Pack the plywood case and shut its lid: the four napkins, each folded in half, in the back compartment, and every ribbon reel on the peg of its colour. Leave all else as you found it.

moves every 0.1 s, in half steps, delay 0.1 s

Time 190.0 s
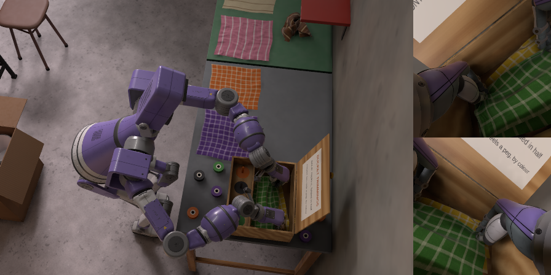C561 R566941396524597497596475488000t515532624i521545624m504545624r488547622e467901359 L568944440494600500401494513000t515461624i522451625m504449626r487453622e513894511

L502498501497498482500
L502492501497498476500
L502490501498500478500
L502492501498500484500t501491497
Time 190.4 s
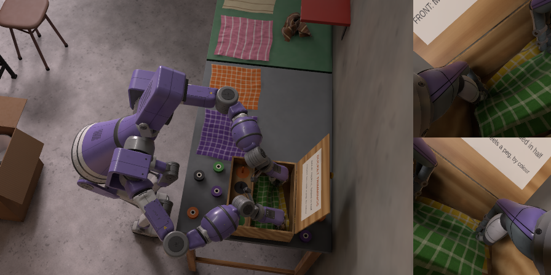C561 R566941396524597497596475488000t515532624i521545624m504545624r488547622e467901359 L569944440506600499401506512000t515460624i521452625m504448626r487453622e513895514

L502496499
hold
hold
hold
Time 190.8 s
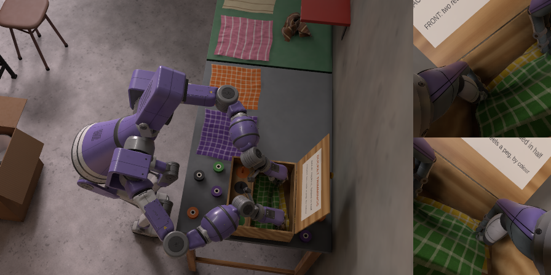C561 R566941396524597497596475488000t515532624i521545624m504545624r488547622e467901359 L569942440513599498402513512000t515460624i521452625m504449626r487453622e513895516

Rt501507498i499498499m500501500r499501500 Lt501493497i499504498m500502498r500498500
Rt500502499i500507501m500509501r499507500 Lt501501499i500493501m500495499r500492500
Rt500497500i500516502m500517502r500517500 Lt500510500i501486501m500488499r499483500
Rt500494501i500519502m500521502r500514500 Lt500513501i501487500m500488500r500486500
Ri500516501m500514500r501508499 Li500487500m500489500r501492499
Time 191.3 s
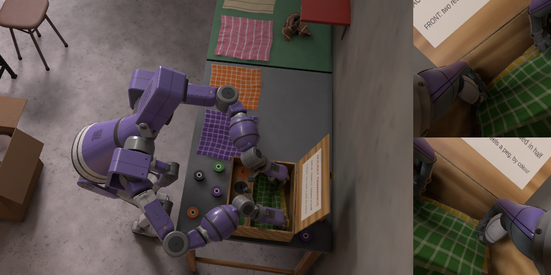C561 R566941396524597497596475488008t515532623i521555625m504556626r487557622e467901359 L569942440513599498402513512006t515464624i522444626m504441625r487442622e513895516

Ri500508500r500507500 Lr501494500
Rt500499500r500505500
hold
Lm500500501
